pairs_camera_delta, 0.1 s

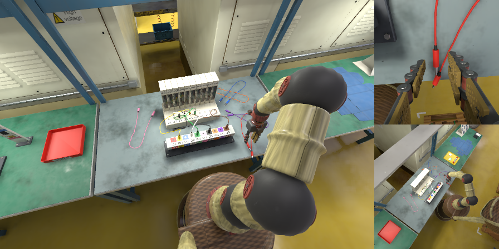R 386 93 943, 10 62 78, 97 -24 7, 39. Base. Camera 922, 0 -52 -86

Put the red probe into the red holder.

position x=+0 y=+2 z=+4 rotation rx=+0.2 ry=+0.2 rz=+0.4 | base forward=+0 left=+0 turn_left=+0.0
